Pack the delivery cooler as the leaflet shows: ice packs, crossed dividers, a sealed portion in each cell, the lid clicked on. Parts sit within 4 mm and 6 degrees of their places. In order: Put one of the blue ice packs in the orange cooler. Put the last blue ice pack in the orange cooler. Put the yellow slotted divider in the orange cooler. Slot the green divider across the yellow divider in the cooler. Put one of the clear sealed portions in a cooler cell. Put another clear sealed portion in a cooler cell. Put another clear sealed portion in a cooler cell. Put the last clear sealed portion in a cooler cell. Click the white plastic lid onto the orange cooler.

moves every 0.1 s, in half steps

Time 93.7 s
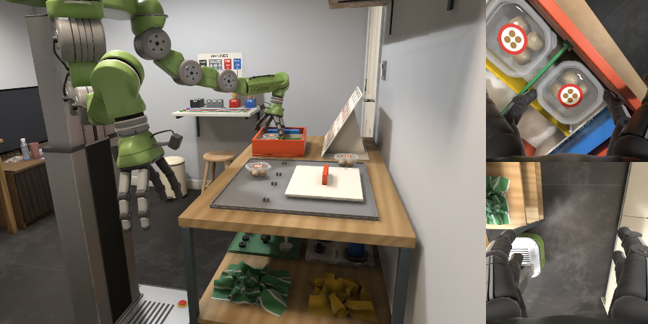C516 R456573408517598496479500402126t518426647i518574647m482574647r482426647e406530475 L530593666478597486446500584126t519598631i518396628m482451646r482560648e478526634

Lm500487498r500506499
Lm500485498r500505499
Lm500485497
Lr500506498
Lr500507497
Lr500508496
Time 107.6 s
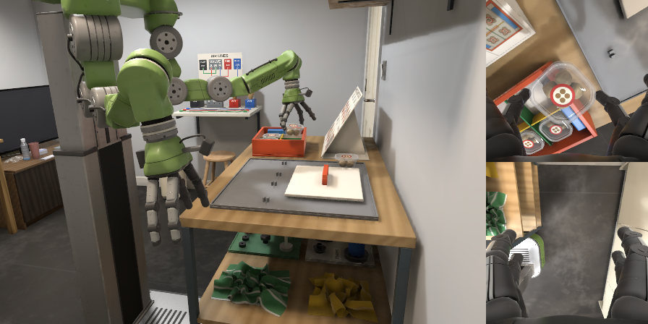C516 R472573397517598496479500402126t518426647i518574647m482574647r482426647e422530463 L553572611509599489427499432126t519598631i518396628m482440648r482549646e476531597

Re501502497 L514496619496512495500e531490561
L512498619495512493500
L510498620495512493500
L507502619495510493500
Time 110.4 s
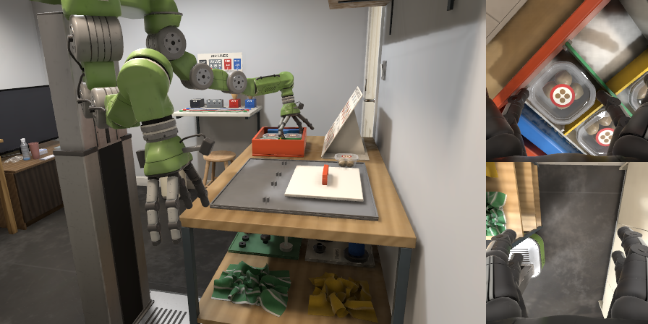C516 R472573397517598496479500402126t518426647i518574647m482574647r482426647e422530463 L558593661515597479417501445126t519598631i518396628m482437648r482551647e487528627

Lm500492498r500516497
Lm500491497r500517497
Lm500490495
Lm500491495r500516496
Lm500490495
L493502498500502500500m500488496r500515496
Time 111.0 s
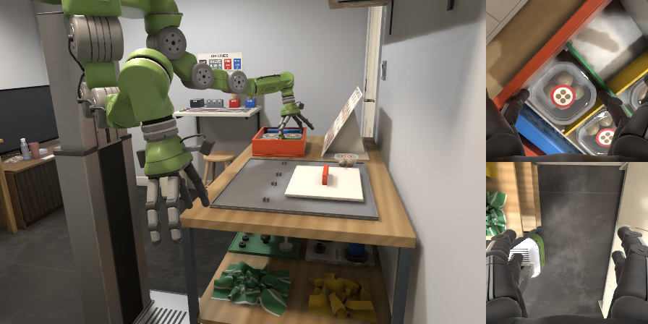C516 R472573397517598496479500402126t518426647i518574647m482574647r482426647e422530463 L558593661515597479417501445126t519598631i518396628m482437647r482553646e488527627

Lm500489497
Lm500493499r500515497
L496496500m500496500r500514497
L494476500m500500502r500514498
L496454495500500500500m500501502r500513498
L510442464500494500500m500501502r500510499e500498477
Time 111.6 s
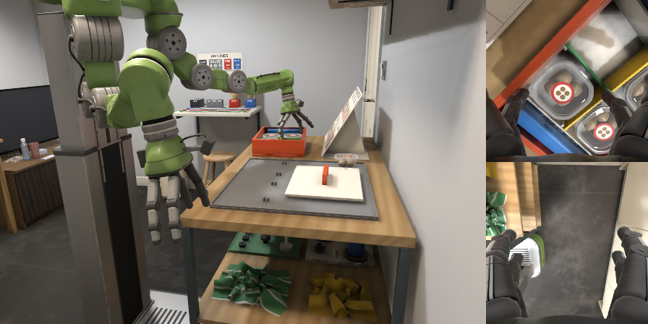C516 R472573397517598496479500402126t518426647i518574647m482574647r482426647e422530463 L558589661515597479417500444126t519598631i518396628m482437648r482562645e487526627

L528448426499484498500m500500501r500498501e504512460
L544462394497468497500m500496498r500491502
L554476380497454497500m500493496r500490502
L554490374495442498500m500496497
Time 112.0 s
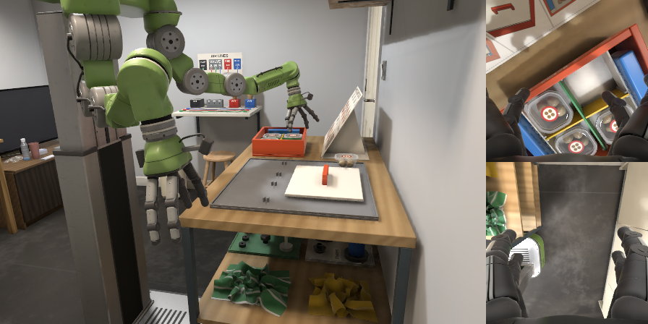C516 R471573397517598496479500402126t518426647i518574647m482574647r482426647e422530463 L566581642520596482431501427126t519598631i518396628m482437648r482558646e487530615

L553490376496434495500m500498498
L548492380495430493500
L547494378497428492500m500501500
L549498380497428492500
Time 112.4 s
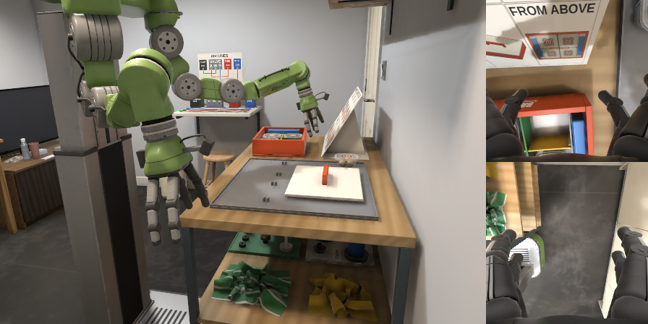C516 R472573397517598496479500402126t518426647i518574647m482574647r482426647e422530463 L577580617530595493475501403126t519598631i518396628m482435646r482555647e486534599

L551502377497426492500
L551506379500428494500
L551510379502432493500e537484427
L550510386502442493500e545474430
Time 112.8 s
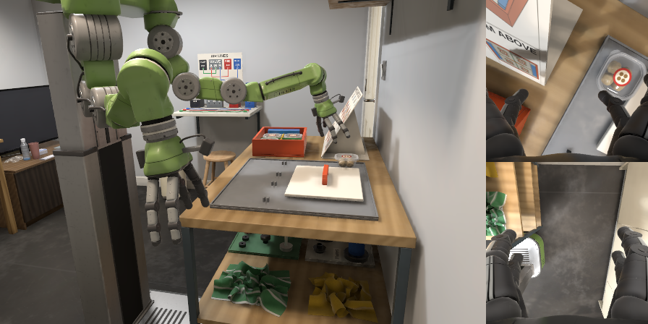C516 R472573397517598496479500402126t518426647i518574647m482574647r482426647e422530463 L587581595533594508521501402126t519598631i518396628m482436646r482555647e491532584

Re501500497 L544512394500450496500e551466435
L535508417500464496500e545460447
L525506440500476496500e533464462
L510504471e518478480
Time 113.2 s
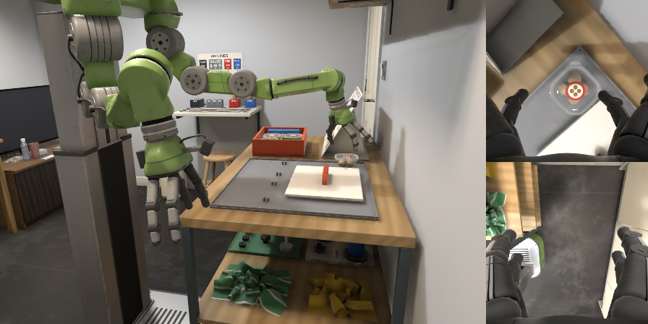C516 R472573396517598496479500402126t518426647i518574647m482574647r482426647e422530463 L597584574532593520552500415126t519598631i518396628m482436646r482555647e500525573

Le507492495
hold
hold
hold
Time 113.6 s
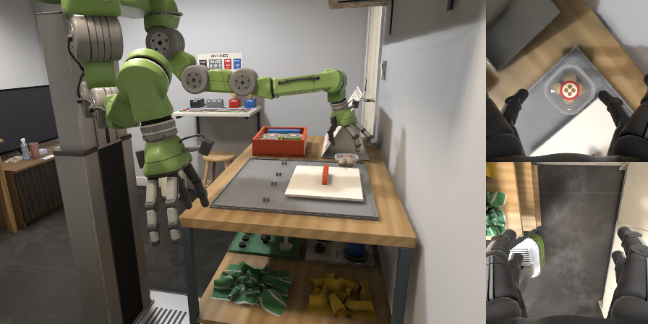C516 R471573396517598496479500402126t518426647i518574647m482574647r482426647e422530463 L597584572532593520553500415126t519598631i518396628m482436646r482555647e500524572

hold
Lm500508500r500506500
hold
Lm500508500r500506500
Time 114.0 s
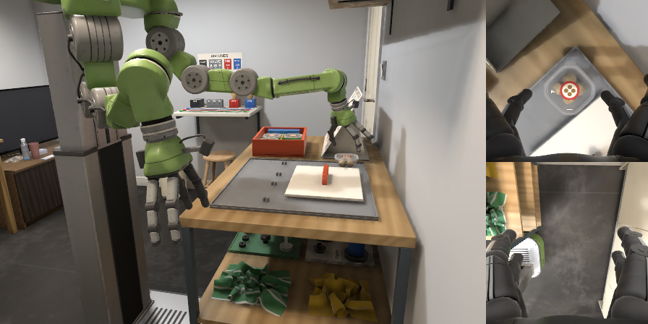C516 R472573396517598496479500402126t518426647i518574647m482574647r482426647e422530463 L597584572532593520553500415126t519598631i518396628m482443646r482559647e500524572

Lm500504500r500505500
Lr500505500
Lr500505500
Lr500505500
Lr500505500
Lr500503500
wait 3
L496510501500498500500
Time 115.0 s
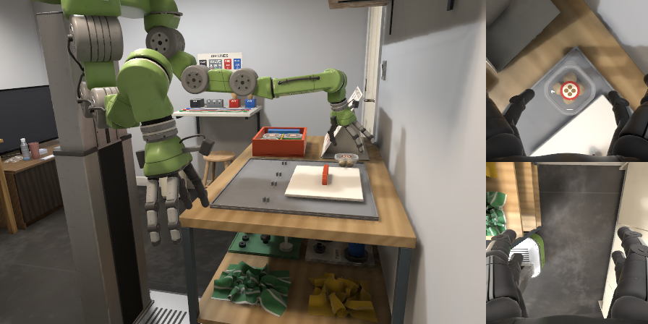C516 R472573396517598496479500402126t518426647i518574647m482574647r482426647e422530463 L597584572532593520553500415126t519598631i518396628m482445646r482569647e500524572

L496522501
L496534501
L496538501
L496534501
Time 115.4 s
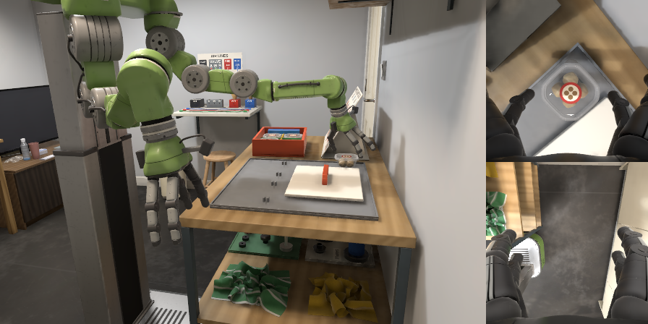C516 R472573396517598496479500402126t518426647i518574647m482574647r482426647e422530463 L597589572532593520554500416126t519598631i518396628m482445646r482569647e501526572

L496524501
hold
L496502501
hold
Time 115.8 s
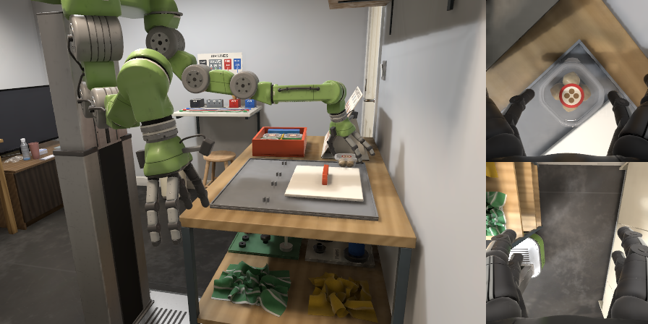C516 R472573396517598496479500402126t518426647i518574647m482574647r482426647e422530463 L597594572532593520554500416126t519598631i518396628m482445646r482569647e501527572

hold
Lm500509500r500496500
Lm500511500r500487503
Lm500509500
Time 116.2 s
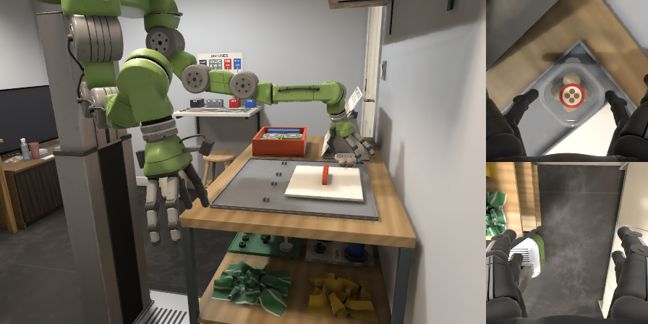C516 R472573396517598496479500402126t518426647i518574647m482574647r482426647e422530463 L597594573532593520554500416126t519598631i518396628m482452646r482563648e501527572

Lm500505500r500488502
Lm500508500r500485502
Lm500512500r500485502
Lm500516500r500486502
Lm500517499
hold
Lm500517499
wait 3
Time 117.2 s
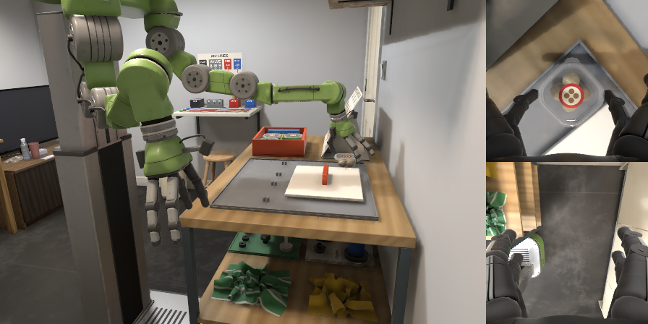C516 R472573396517598496479500402126t518426647i518574647m482574647r482426647e422530463 L597594573532593520554500416126t519598631i518396628m482452646r482561648e501527572

L498472501
L498444501
L498410501
L494390502e506464500
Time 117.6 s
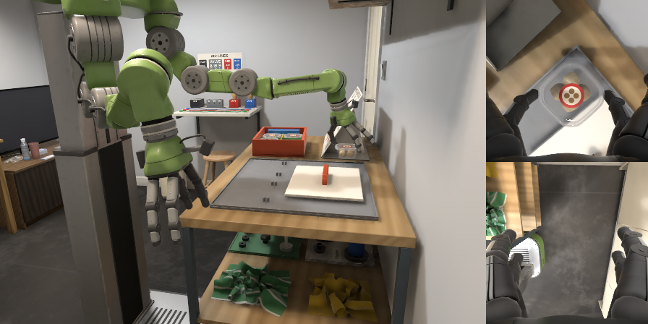C516 R472573396517598496479500402126t518426647i518574647m482574647r482426647e422530463 L597581572532592520554500416126t519598631i518396628m482452646r482562648e500524572

L496374506e511458500
L490378514499498503500
L478394538
L460416564
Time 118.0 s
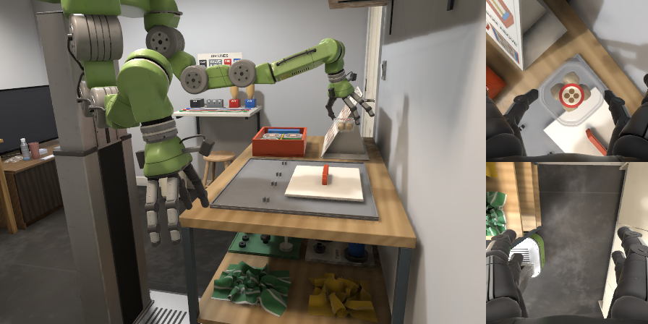C516 R472573396517598496479500402126t518426647i518574647m482574647r482426647e422530463 L594557577532593520554499416126t519598631i518396628m482452646r482562648e500517574

L444442586
L435460603
L431474608
L433480608501498502500
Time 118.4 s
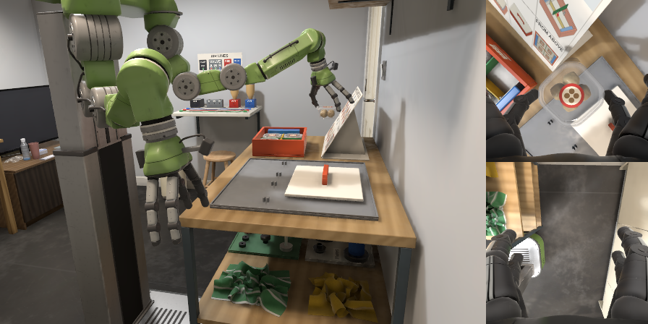C516 R472573397517598496479500402126t518426647i518574647m482574647r482426647e422530463 L583550595532593520554499416126t519598631i518396628m482452646r482562648e490520583

L433484608
L434486610
L432490610
L432494610
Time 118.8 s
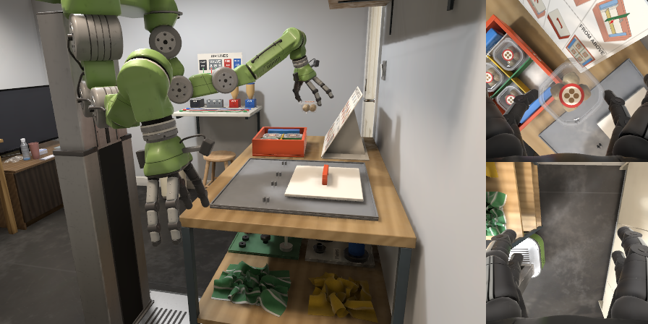C516 R472573396517598496479500402126t518426647i518574647m482574647r482426647e422530463 L568547620532593520554499416126t519598631i518396628m482452646r482562648e481523592

L431498608e465516543
Re502502499 L432506606e470522539
L444538586
L461572561
